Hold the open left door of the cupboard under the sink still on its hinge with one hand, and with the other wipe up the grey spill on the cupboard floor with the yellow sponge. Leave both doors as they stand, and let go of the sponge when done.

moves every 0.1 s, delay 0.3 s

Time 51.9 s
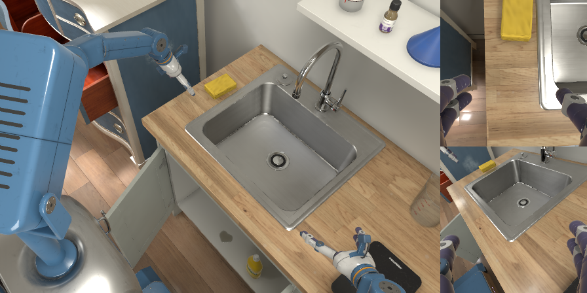C555 R567741352481555582598520509126t500425646i512574647m488574647e515672259 L464760502531593519559497420102t500560646i512441646m488441646e395670428

L529516517508500491500
L520514510506500493500
L511510504504500495500
L504504500503499496500
hold
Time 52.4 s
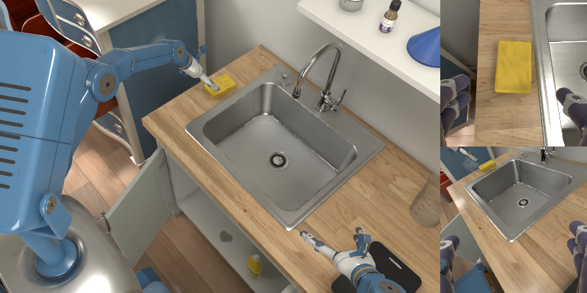C555 R567741352481555582598520509126t500425646i512574647m488574647e515672259 L485770515546583532558499419104t500561646i512440647m488440647e410687431

hold
hold
hold
hold
hold
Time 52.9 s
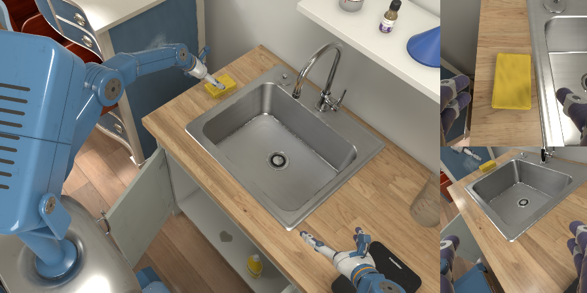C555 R567741352481555582598520509126t500425646i512574647m488574647e515672259 L488770517550579536559500419104t500561646i512440647m488440647e413691431

L493505493
hold
L493505492
hold
hold
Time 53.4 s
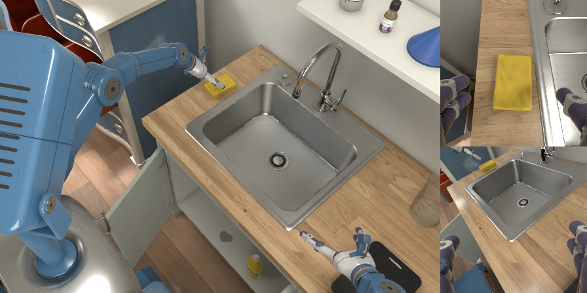C555 R567741352481555582598520509126t500425646i512574647m488574647e515672259 L488769518550579536559500419104t500561646i512440647m488440647e413691432

L494513492t500494500i500505500m500505500
L494520492
L495529492498500501500i500505500m500505500
L495536492i500505500m500505500
L495537491498501501500i500505500m500505500
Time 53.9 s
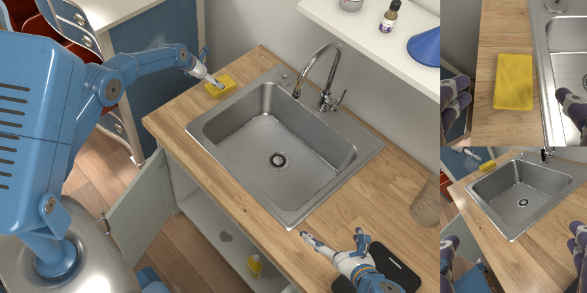C555 R567741352481555582598520509126t500425646i512574647m488574647e515672259 L488771518550579536559500419098t500558646i512442647m488442647e413691432

L495532490t500499500
L494524489498500501500t500498499
L492518488t500499500i500503500m500503500
Lt500493500i500507500m500507500
L491510487t500499500i500499500m500499500
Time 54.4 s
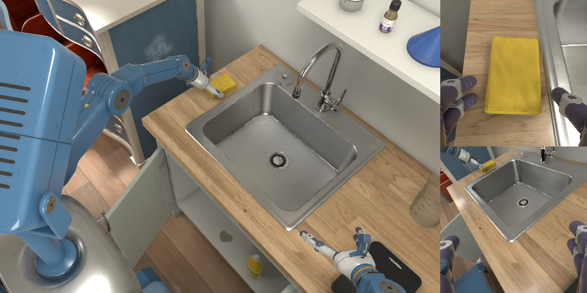C555 R567741352481555582598520509126t500425646i512574647m488574647e515672259 L489786518550579535558499419089t500554646i512449646m488449646e416702433

Li500498500m500498500
hold
hold
Li500499500m500499500
hold
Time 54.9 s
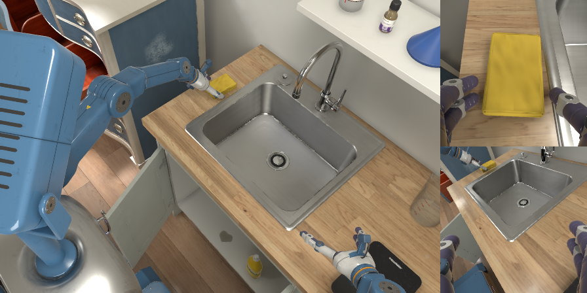C555 R567741352481555582598520509126t500425646i512574647m488574647e515672259 L489787518550579536559500419085t500552646i512450646m488450646e417705433

L491509486
hold
hold
hold
Rt500511500i500488500m500488500 Lt500488500i500512500m500512500
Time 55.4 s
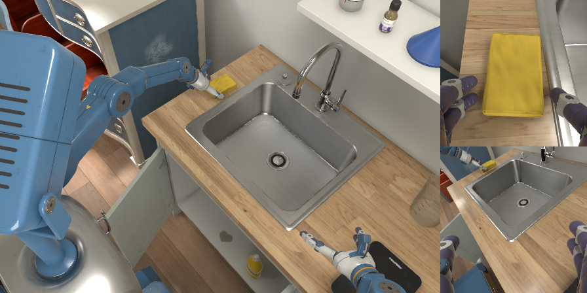C555 R567741352481555582598520509126t500425646i512574647m488574647e515672259 L490787518550579536559500419086t500552645i512449646m488449646e417704433

Rt500512500
Rt500511499i500489499m500489499 Lt500490500i500512500m500512500
Rt500507499i500497499m500497499 Lt500495500i500512500m500512500
Rt500499500i500497500m500497500 Lt500496500i500505500m500505500
Rt500499500 Lt500490500i500505500m500505500
